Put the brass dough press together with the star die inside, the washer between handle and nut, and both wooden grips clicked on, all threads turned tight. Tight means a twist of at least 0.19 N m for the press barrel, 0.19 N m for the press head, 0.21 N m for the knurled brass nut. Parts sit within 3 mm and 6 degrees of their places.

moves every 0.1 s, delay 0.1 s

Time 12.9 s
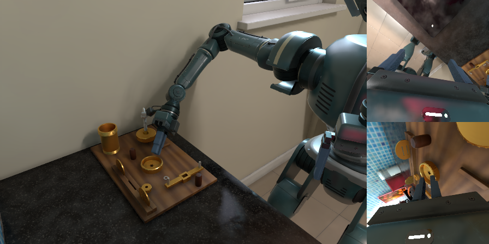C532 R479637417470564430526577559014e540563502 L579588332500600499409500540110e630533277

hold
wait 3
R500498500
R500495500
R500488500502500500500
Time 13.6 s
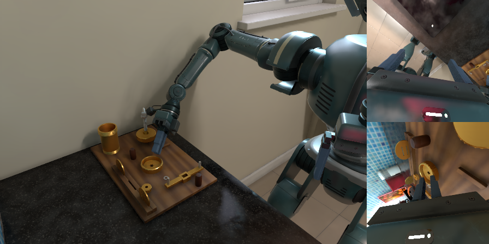C532 R479636417470564430526577559014e540562502 L579588332500600499409500540110e630533277

R501481501505499500500
R501470503511497498500e506494503
R497463505518495497540
R484467509522494497540
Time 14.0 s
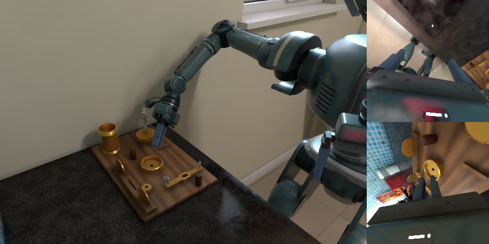C532 R480628417472570434525571566014e542560503 L579588332500600499409500540110e630533277

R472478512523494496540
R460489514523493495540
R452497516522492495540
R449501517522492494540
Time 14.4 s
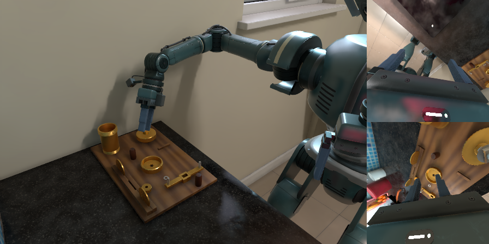C532 R465617423484591463519540590047e527567492 L579588332500600499409500540110e630533277

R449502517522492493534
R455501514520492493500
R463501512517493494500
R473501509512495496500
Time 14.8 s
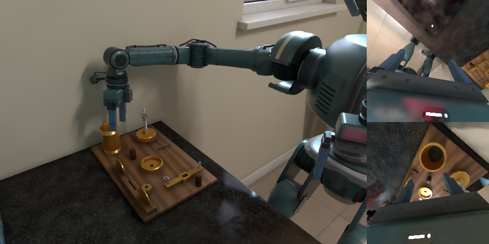C532 R444617429496599490510510599083e511572468 L579588332500600499409500540110e630533277

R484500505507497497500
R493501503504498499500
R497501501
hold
